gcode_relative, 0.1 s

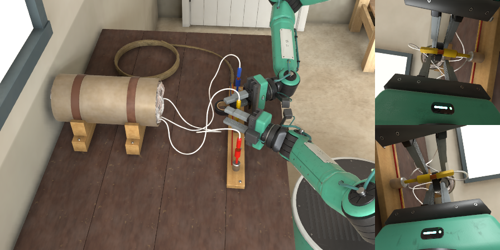R 589 83 102, 87 50 -1, 1 0 100, 16. L 587 134 101, 87 -49 1, 2 1 -100, 34. Base. Camera 627 1022 968, 6 -70 -72, -100 -8 -1

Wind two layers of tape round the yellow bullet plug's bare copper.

T1 G91 G1 X-4.2 Y-8.1 Z0.0 A0.0 B0.0 C0.0 S0.0
T2 G91 G1 X-4.1 Y6.7 Z0.0
